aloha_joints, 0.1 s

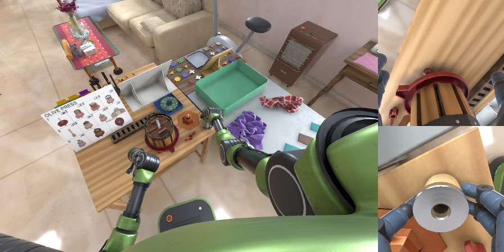R joints 9 24 43 13 -28 160, 635 -301 791, 0 0 -100, -100 -1 0, 43, tips 0 -29 144, 12 32 146, -12 30 146. L joints -28 -15 112 -49 -76 -102, 439 150 941, 25 7 -97, 69 69 22, 126, tips 0 75 145, 12 -74 146, -12 -74 146. Torso joints 767. Base. Camera 99 -20 1757, 49 -14 -86, -28 -96 0
[-0.490, -0.255, 1.949, -0.861, -1.319, -1.774, 1.00, 0.000, 0.075, 0.145, 0.012, -0.074, 0.146, -0.012, -0.074, 0.146, 0.164, 0.421, 0.753, 0.233, -0.494, 2.799, 0.34, 0.000, -0.029, 0.144, 0.012, 0.032, 0.146, -0.012, 0.030, 0.146, 0.767, 0.000, 0.000, 0.000]

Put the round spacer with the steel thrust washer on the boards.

[-0.490, -0.255, 1.950, -0.862, -1.318, -1.773, 1.00, 0.000, 0.075, 0.145, 0.012, -0.074, 0.146, -0.012, -0.074, 0.146, 0.164, 0.378, 0.887, 0.201, -0.581, 2.836, 0.22, 0.000, -0.010, 0.138, 0.012, 0.014, 0.142, -0.012, 0.013, 0.142, 0.767, 0.000, 0.000, 0.000]
